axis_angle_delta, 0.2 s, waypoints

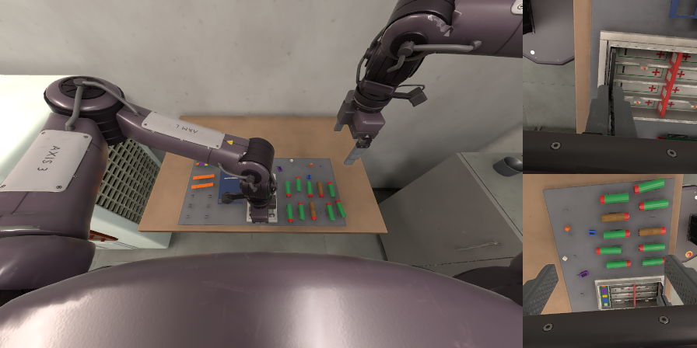R 444 -224 268, 0 0 -100, -100 0 0, 110. L 320 -4 58, -1 -6 -100, 100 -2 -1, 3. Base. Head 0 58. Camera 125 -2 624, 53 0 -85, 0 -100 0

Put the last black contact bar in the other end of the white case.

right position: 0.0 0.0 0.0; rotation: -1.00 0.00 -0.07 0.1
left position: 0.0 0.0 -0.3; rotation: 0.97 -0.11 -0.23 0.2; gripper: 0.0
base: 0.0 0.0 0.0
